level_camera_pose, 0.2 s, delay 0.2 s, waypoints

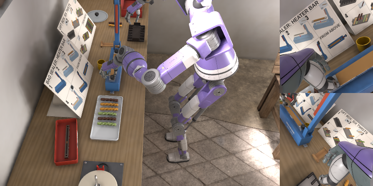R -9 1109 1700, 0 100 0, -92 0 -38, 34, tips 16 22 124, 24 71 125, 6 71 125, -10 40 66. L -139 1169 1208, 0 100 1, 100 0 -5, 36, tips 30 -18 125, 24 -69 126, 6 -69 125, -10 -40 66. Base. Camera 2032, 3 74 68, 100 -4 0
R498777675500600500408500462034t500500500i500500500m500500500r500500500 L465792552500600501600500495036t500500500i500500500m500500500r500500500 B500500500

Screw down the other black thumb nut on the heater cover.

R498777675500600500408500462035t500499500i500499500 L473792556500600500600500495029t485494500m501500500 B500500501
